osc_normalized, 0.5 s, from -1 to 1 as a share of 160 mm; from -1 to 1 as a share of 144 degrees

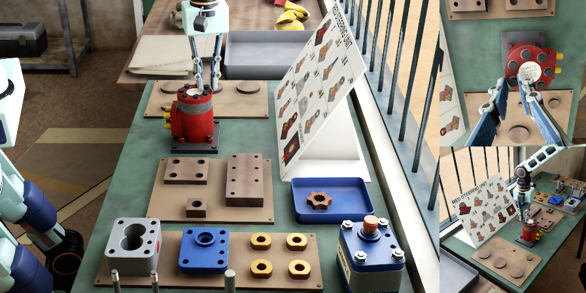R 517 58 970, 0 1 -100, -100 3 0, 19. Base. Camera 314 -1095 1527, 16 83 -53, 98 -21 -2

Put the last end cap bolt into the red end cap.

[-0.003, 0.002, 0.003, 0.000, 0.000, 0.080, 0.88, 0.000, 0.000, 0.000]
